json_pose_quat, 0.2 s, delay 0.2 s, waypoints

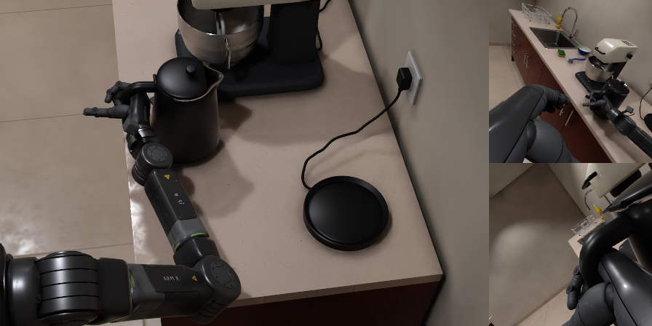R 606 -290 149, 66 74 -14, 75 -62 22, 29, tips 15 -12 123, 19 29 93, 5 34 71, -8 27 71, -15 26 77. L 389 23 384, -21 -77 -60, -97 24 2, 96, tips 15 12 123, 21 -106 124, 4 -106 125, -13 -107 122, -28 -104 102. Camera -610 -364 1445, 60 -12 -79, -15 -99 3
{"right": {"position": [0.606, -0.290, 0.149], "rotation": [0.200, -0.648, -0.386, -0.626], "gripper": 0.029, "thumb": [0.015, -0.012, 0.123], "index": [0.019, 0.029, 0.093], "middle": [0.005, 0.034, 0.071], "ring": [-0.008, 0.027, 0.071], "little": [-0.015, 0.026, 0.077]}, "left": {"position": [0.389, 0.023, 0.384], "rotation": [0.357, 0.554, -0.703, 0.266], "gripper": 0.096, "thumb": [0.015, 0.012, 0.123], "index": [0.021, -0.106, 0.124], "middle": [0.004, -0.106, 0.125], "ring": [-0.013, -0.107, 0.122], "little": [-0.028, -0.104, 0.102]}}

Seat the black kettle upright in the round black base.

{"right": {"position": [0.599, -0.297, 0.179], "rotation": [0.185, -0.658, -0.401, -0.610], "index": [0.019, 0.029, 0.091], "middle": [0.005, 0.036, 0.068], "ring": [-0.009, 0.029, 0.067], "little": [-0.009, 0.027, 0.073]}, "left": {"position": [0.388, 0.025, 0.384], "rotation": [0.357, 0.553, -0.704, 0.268]}}
